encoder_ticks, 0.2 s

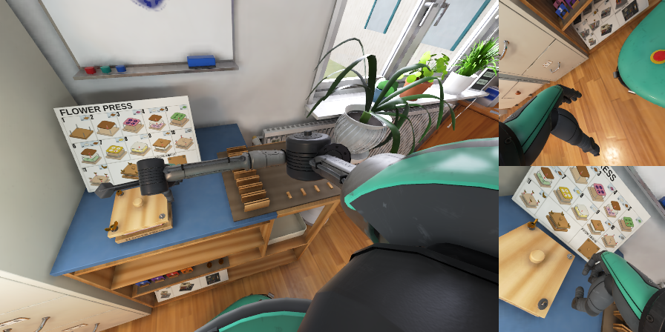R joints 64 26 -81 101 24 -89 85, 506 -32 901, 4 -4 -100, 98 -22 4, 14, tips 17 26 107, 17 68 108, 6 43 74, -10 40 66, -21 39 59. L joints -15 39 -54 57 -44 -21 100, 50 374 456, -34 19 -92, -94 -2 34, 96, tips 15 12 123, 21 -106 124, 4 -106 125, -13 -107 122, -28 -104 102. Torso joints 311. Base. Head -33 43. Camera 96 -45 1369, 58 -40 -71, -54 -84 3
2781,2342,1123,3194,2322,1040,3017,14,17,26,107,17,68,108,6,43,74,-10,40,66,-21,39,59,1874,2492,1437,2701,1553,1811,3181,96,15,12,123,21,-106,124,4,-106,125,-13,-107,122,-28,-104,102,311,0,0,2048,1676,2534

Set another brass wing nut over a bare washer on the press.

2762,2432,1148,3230,2329,1044,3029,15,18,26,107,18,67,108,6,43,74,-10,40,66,-21,39,60,1873,2493,1437,2703,1554,1810,3180,96,15,12,123,21,-106,124,4,-106,125,-13,-107,122,-28,-104,102,311,0,0,2048,1676,2534
